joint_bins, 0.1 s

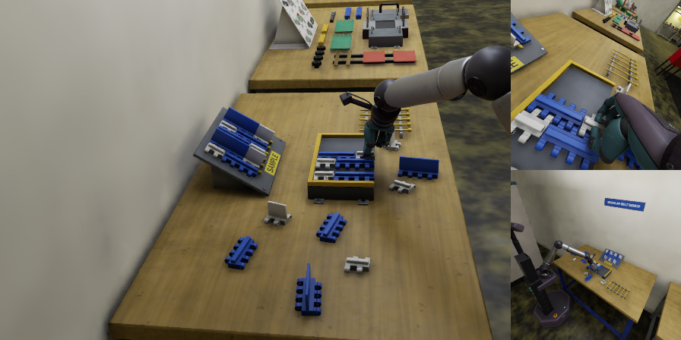R joints 22 39 -32 81 5 35 50, 500 -447 52, 22 8 -97, -2 -100 -9, 1, tips 18 35 106, 18 58 108, 6 45 65, -10 42 57, -22 42 52. Torso joints 530. Base. Camera 471 1023 766, 20 -87 -45, -98 -18 -8

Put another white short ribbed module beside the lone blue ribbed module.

128 128 128 128 128 128 128 17 128 127 128 128 129 128 128 128 128 128 128 128 128 128 128 128 128 128 128
